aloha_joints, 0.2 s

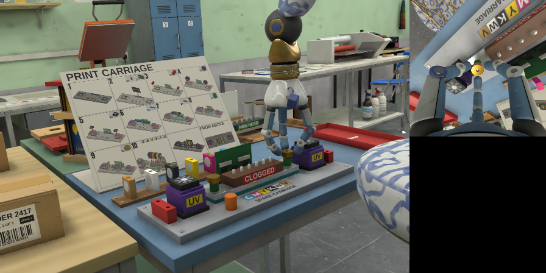R joints -6 20 10 129 -6 32 -1, 395 90 59, 0 0 -100, 93 38 0, 30, tips 0 -23 146, 20 11 146, -20 12 147. Torso joints 517. Base. Camera -181 703 304, 80 -55 -24, -59 -81 -8
[-0.097, 0.345, 0.182, 2.251, -0.111, 0.552, -0.025, 0.21, 0.000, -0.023, 0.146, 0.020, 0.011, 0.146, -0.020, 0.012, 0.147, 0.517, 0.000, 0.000, 0.000]

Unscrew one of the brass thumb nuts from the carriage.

[-0.199, 0.340, 0.069, 2.253, -0.039, 0.547, 0.380, 0.21, 0.000, -0.022, 0.145, 0.020, 0.011, 0.146, -0.019, 0.012, 0.147, 0.517, 0.000, 0.000, 0.000]
